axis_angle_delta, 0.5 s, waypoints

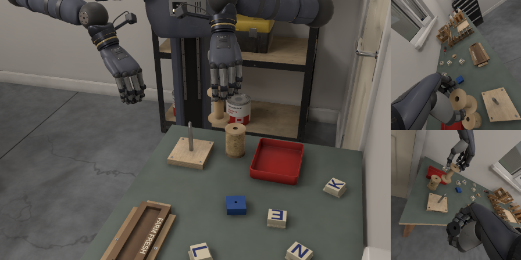R 530 -151 165, 0 0 -100, 73 69 0, 29, tips 15 25 124, 21 70 125, 3 68 124, -12 65 122, -27 67 109. L 606 73 209, -1 -1 -100, -100 2 1, 48, tips 15 -15 124, 21 -79 125, 3 -78 125, -12 -71 122, -28 -74 109. Base. Camera 1523 25 683, -84 -1 -54, 1 100 -4

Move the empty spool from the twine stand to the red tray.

right position: 0.0 0.0 0.1; gripper: 1.5; thumb: 0.1 1.1 -0.3; index: 0.0 -1.0 -0.3; middle: 0.0 -0.2 -0.1; ring: 0.0 0.0 0.0; little: 0.0 0.0 0.0
left position: 1.9 7.0 -0.6; rotation: 0.02 -0.01 1.00 21.2; gripper: 3.4; thumb: 0.1 -2.1 -0.4; index: -0.1 1.4 -0.2; middle: 0.1 0.8 -0.2; ring: 0.0 -0.1 0.0; little: 0.0 0.0 0.0
base: 0.0 0.0 0.0
